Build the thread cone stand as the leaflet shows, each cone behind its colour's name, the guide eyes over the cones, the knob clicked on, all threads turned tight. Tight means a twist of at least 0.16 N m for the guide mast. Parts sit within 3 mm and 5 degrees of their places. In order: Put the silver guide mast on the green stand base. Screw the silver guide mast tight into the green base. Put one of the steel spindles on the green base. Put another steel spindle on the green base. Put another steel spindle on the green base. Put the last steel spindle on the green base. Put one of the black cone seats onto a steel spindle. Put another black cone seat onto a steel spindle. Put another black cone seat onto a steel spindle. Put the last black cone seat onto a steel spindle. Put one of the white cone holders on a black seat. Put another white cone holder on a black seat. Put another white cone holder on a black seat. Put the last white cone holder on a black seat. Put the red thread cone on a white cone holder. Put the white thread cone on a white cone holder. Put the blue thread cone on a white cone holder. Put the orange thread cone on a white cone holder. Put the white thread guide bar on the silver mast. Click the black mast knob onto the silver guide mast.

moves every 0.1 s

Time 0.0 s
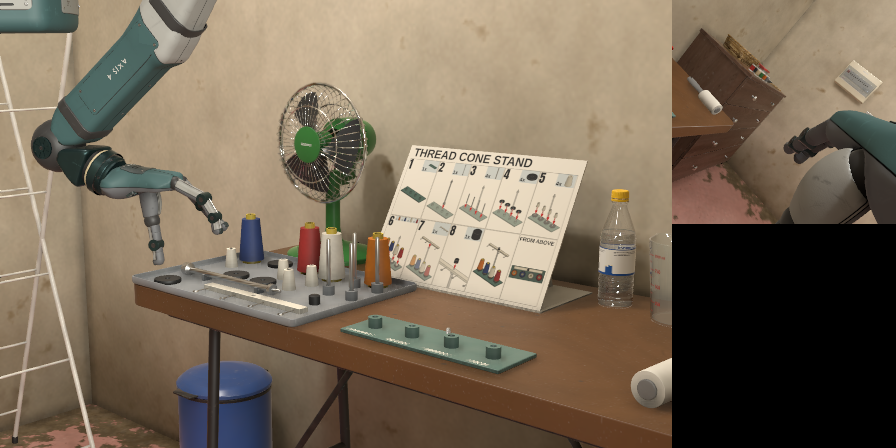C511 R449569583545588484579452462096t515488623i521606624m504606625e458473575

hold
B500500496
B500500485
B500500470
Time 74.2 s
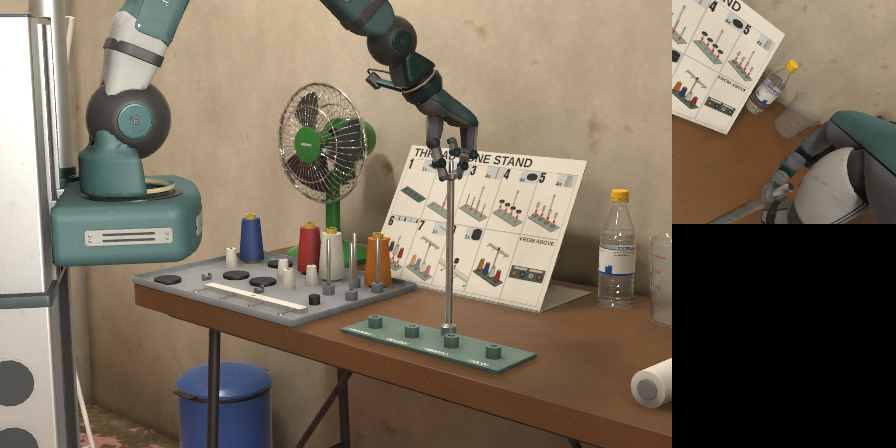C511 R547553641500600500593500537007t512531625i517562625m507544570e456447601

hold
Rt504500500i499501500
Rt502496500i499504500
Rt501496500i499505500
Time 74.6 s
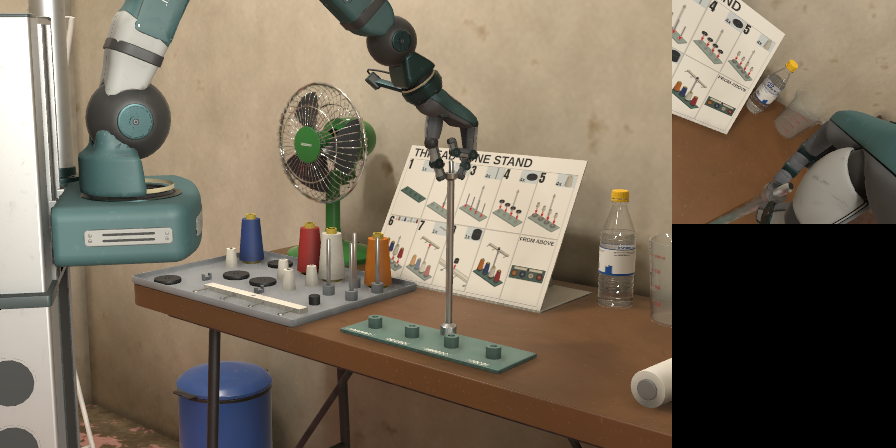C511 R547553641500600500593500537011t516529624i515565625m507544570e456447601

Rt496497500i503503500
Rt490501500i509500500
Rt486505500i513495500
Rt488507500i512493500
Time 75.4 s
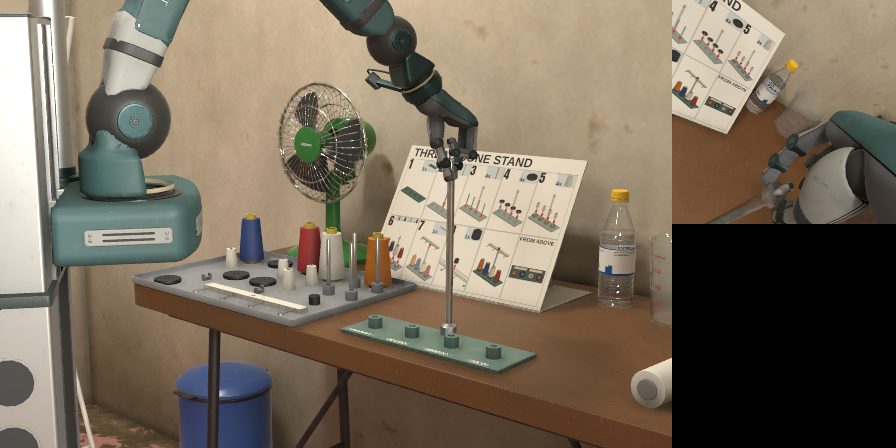C511 R547553641500600500593500537000t503537624i528556624m507544570e456447601

R500500500i494489496
Rt513510498
Rt513512497i494488495
Rt514513495i494488494
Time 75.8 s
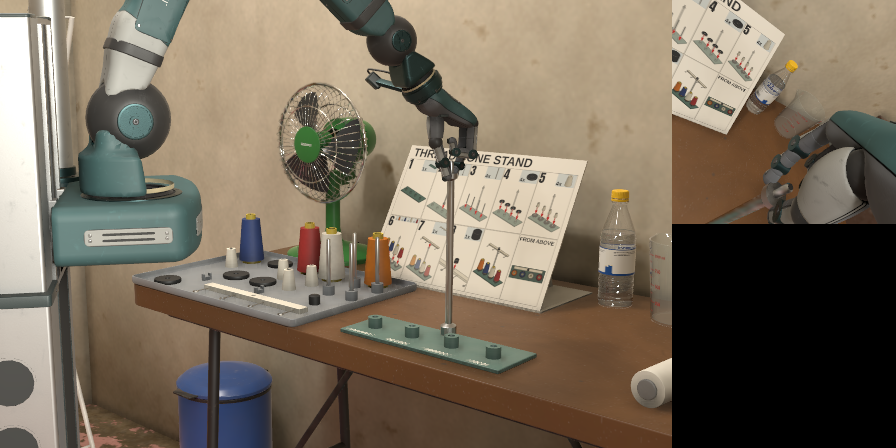C511 R547553641500600500593500537002t506534625i525559625m507544570e456447601

Rt514514495i494487494
Rt514516494i495486494
hold
Ri499484494
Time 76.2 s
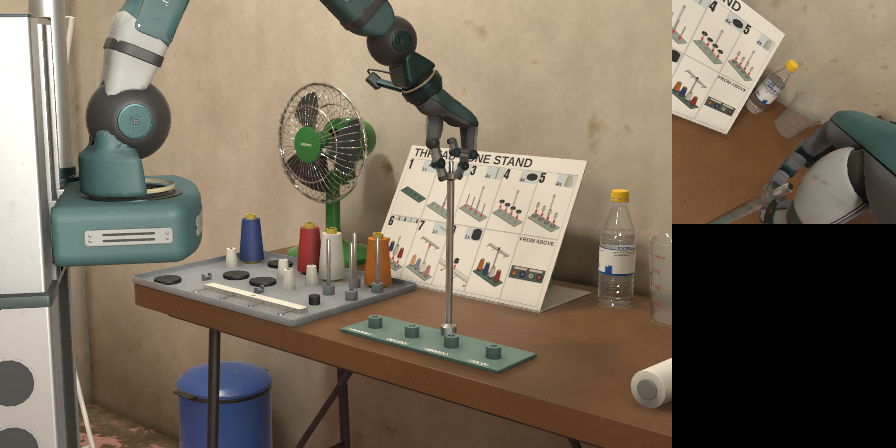C511 R547553641500600500593500537007t513531625i517562625m507544570e456447601

Rt503500499i497501500
Rt502498499i498503500
Rt502496500i499505500
Rt499497500i501503500
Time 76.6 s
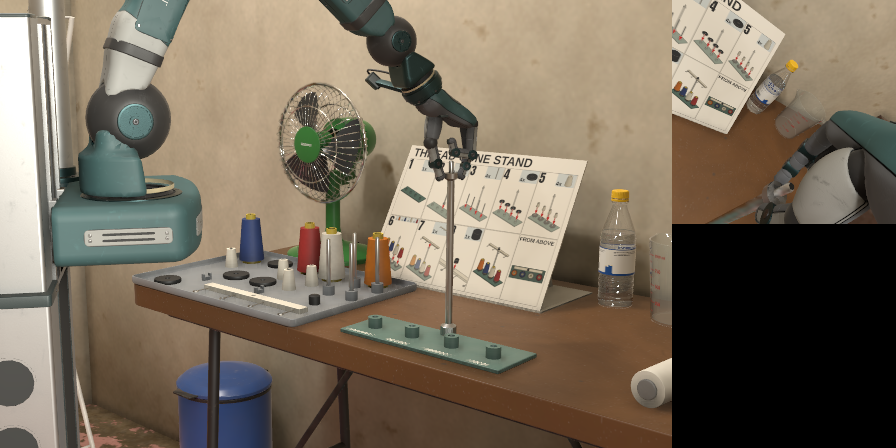C511 R547553641500600500593500537012t516528624i515566625m507544570e456447601

Rt493499500i507501500
Rt487503500i512497500
Rt486507500i513494500
Rt492508499i507493499
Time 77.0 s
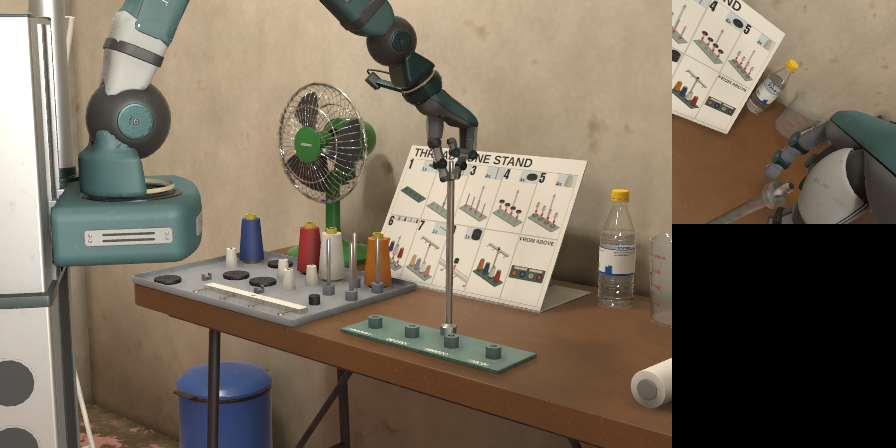C511 R547553641500600500593500537007t502531624i529562625m507544570e456447601

Rt502511499i500490498
Rt510514498i494486496
Rt512515498i493485495
Rt513510499i494489496
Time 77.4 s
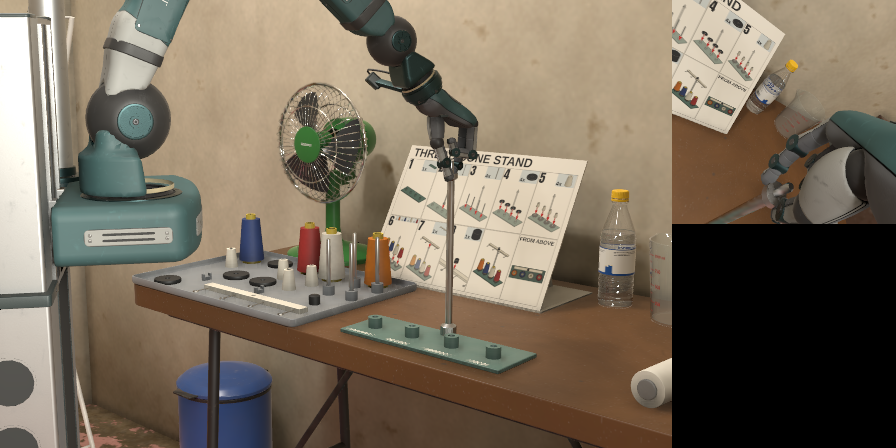C511 R547553641500600500593500537000t503538624i527557625m507544570e456447601

Rt513509498
Rt513510497i494489495
Rt513512496
Rt513513495i494487494
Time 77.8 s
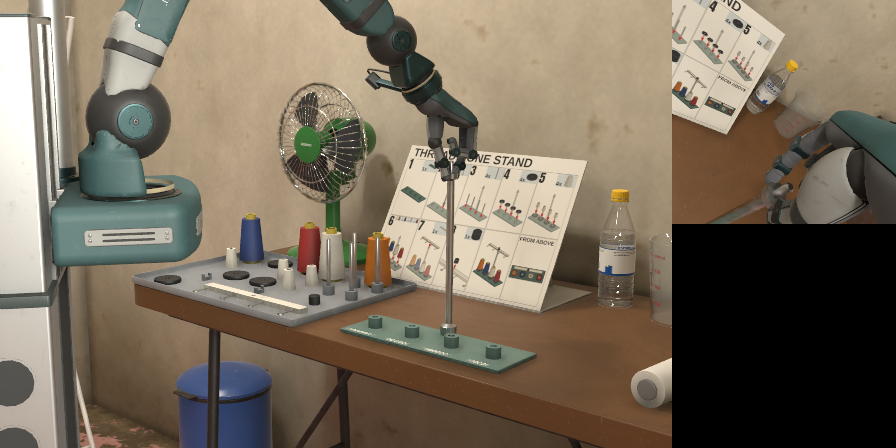C511 R547553641500600500593500537003t506534625i524559625m507544570e456447601

Rt513515494i495486494
Ri496485494
Rt510518494
Rt509519494
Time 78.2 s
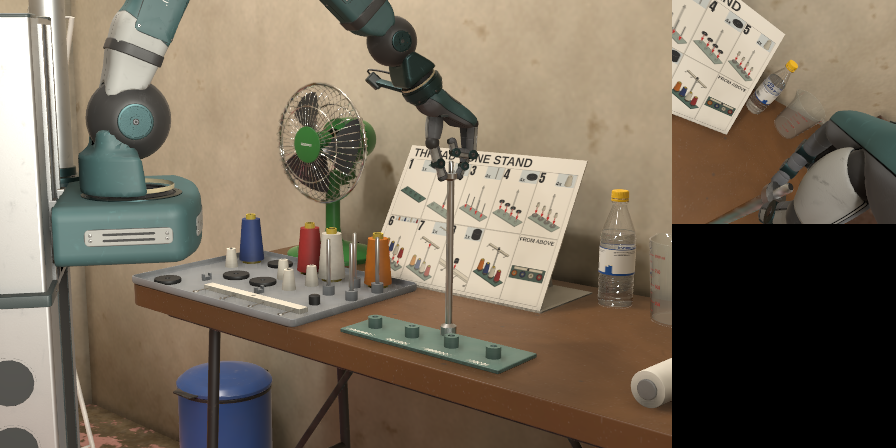C511 R547553641500600500593500537007t514531625i516562625m507544570e456447601

Rt503499500i498502500
Rt502496500i498505500
Ri499505500
Rt495498499i504502499
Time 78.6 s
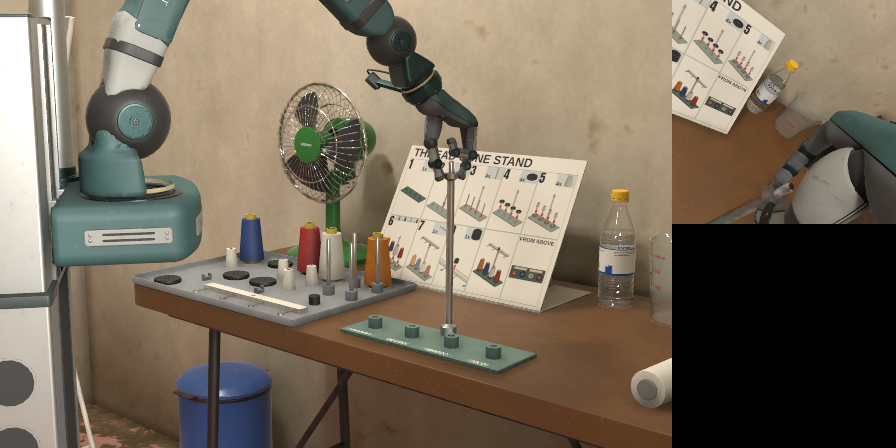C511 R547553641500600500593500537013t516528625i515567625m507544570e456447601

Rt489501500i511499500
Rt485505500i513495500
Rt489507500i510493500
Rt498510499i503491499
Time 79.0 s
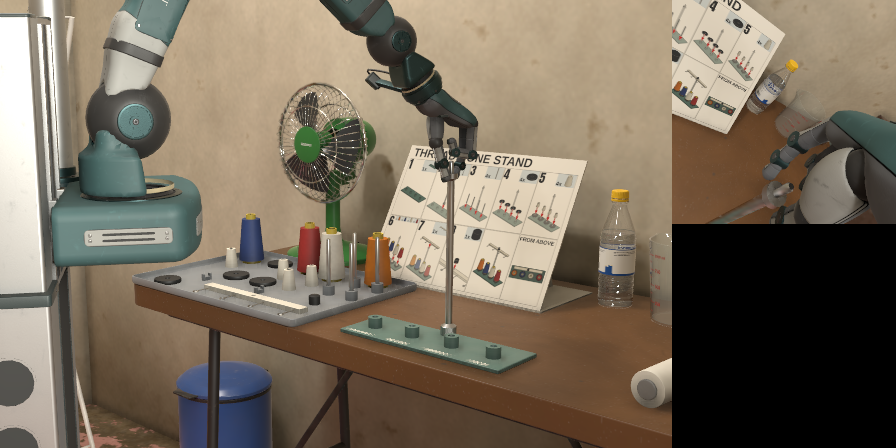C511 R547553641500600500593500537005t501533624i529561625m507544570e456447601

Rt507513498i496487497
Rt512515497i493485495
Rt514510499i494489496
R500500500i494489496
